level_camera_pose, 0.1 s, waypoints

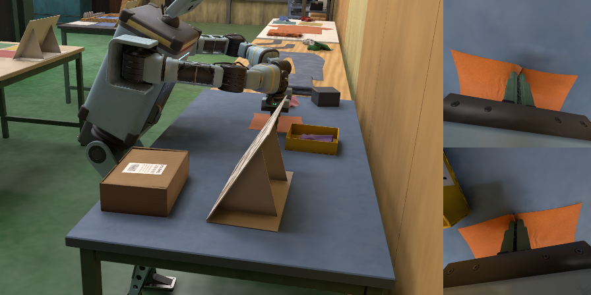R 241 649 2052, 0 100 -1, -98 0 17, 3. L 277 648 2256, 0 100 -1, 98 0 -19, 3. Base. Camera 662, 1 34 94, 100 -3 0
R560662763500600499402500517003 L569662814500600499598500481003 B500500500

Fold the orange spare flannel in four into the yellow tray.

R560661763502600499402502517003 L569662814500600499598500481004
